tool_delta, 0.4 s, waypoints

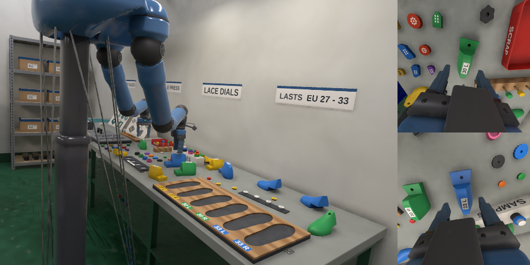R -92 336 1509, 0 100 0, -39 0 92, 69. L -371 335 1884, 0 100 0, 93 0 36, 64. Base. Camera 436, 1 15 99, 100 -9 0

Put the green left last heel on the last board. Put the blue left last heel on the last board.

R498500581501500500500 L502504582499500500500 B500500500
